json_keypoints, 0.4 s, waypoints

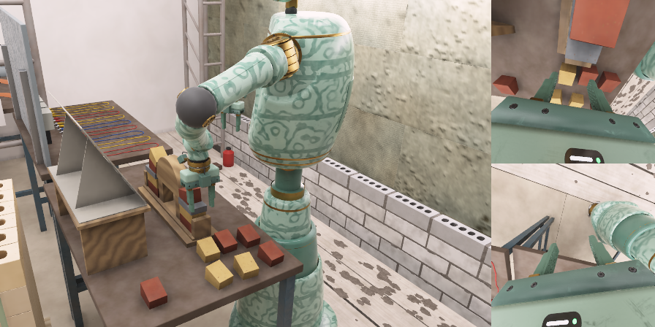R 296 -332 181, -1 0 -100, -96 27 1, 59. L 237 302 147, -5 6 -100, -74 -68 0, 57. Base. Camera -108 1388 800, 17 -90 -41, -98 -20 2
{"right": {"points": [296.8, -332.8, 301.5, 334.0, -342.7, 181.1, 257.9, -321.8, 181.8]}, "left": {"points": [243.9, 294.2, 266.1, 209.2, 275.9, 146.4, 265.8, 327.7, 146.6]}, "base": [0.0, 0.0, 0.000]}

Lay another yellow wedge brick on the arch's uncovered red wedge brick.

{"right": {"points": [296.8, -332.6, 301.2, 333.9, -342.5, 180.9, 257.8, -321.5, 181.6]}, "left": {"points": [225.4, 331.8, 179.7, 175.9, 328.0, 63.9, 232.7, 379.6, 63.4]}, "base": [0.0, 0.1, 0.000]}
